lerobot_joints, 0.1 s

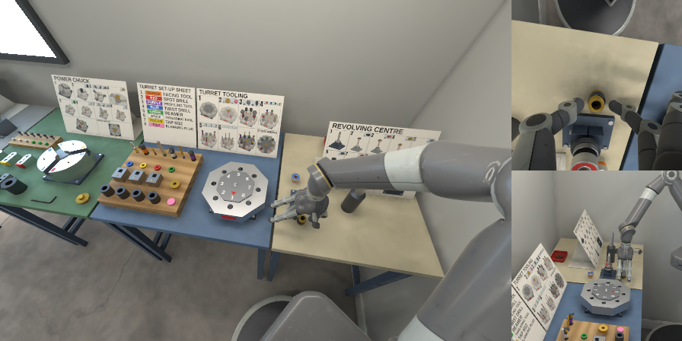R joints -7 35 46 122 -49 44 -64, 365 328 900, -2 3 -100, -65 76 3, 43, tips 0 -34 176, 30 123 158, 0 32 178, -30 124 157. Torso joints 775. Base. Head 46 52. Camera -8 211 1637, 43 44 -79, 72 -70 0
{"j1.pos": -6.8, "j2.pos": 34.9, "j3.pos": 45.6, "j4.pos": 122.2, "j5.pos": -49.4, "j6.pos": 44.0, "j7.pos": -63.8, "grip.pos": 28, "thumb_x.pos": 0.0, "thumb_y.pos": -34.4, "thumb_z.pos": 175.6, "index_x.pos": 30.3, "index_y.pos": 123.5, "index_z.pos": 158.2, "middle_x.pos": 0.0, "middle_y.pos": 31.5, "middle_z.pos": 177.8, "ring_x.pos": -30.3, "ring_y.pos": 124.4, "ring_z.pos": 157.2, "t1.pos": 774.8, "forward.pos": 0.0, "left.pos": 0.0, "turn_left.pos": 0.0, "pan.pos": 45.9, "tilt.pos": 52.0}

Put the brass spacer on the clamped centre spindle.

{"j1.pos": -7.1, "j2.pos": 35.0, "j3.pos": 45.3, "j4.pos": 122.2, "j5.pos": -49.6, "j6.pos": 43.6, "j7.pos": -63.4, "grip.pos": 23, "thumb_x.pos": 0.0, "thumb_y.pos": -30.3, "thumb_z.pos": 175.6, "index_x.pos": 30.3, "index_y.pos": 124.9, "index_z.pos": 157.2, "middle_x.pos": 0.0, "middle_y.pos": 28.0, "middle_z.pos": 177.9, "ring_x.pos": -30.3, "ring_y.pos": 123.9, "ring_z.pos": 157.8, "t1.pos": 774.9, "forward.pos": 0.0, "left.pos": 0.0, "turn_left.pos": 0.0, "pan.pos": 45.9, "tilt.pos": 52.0}
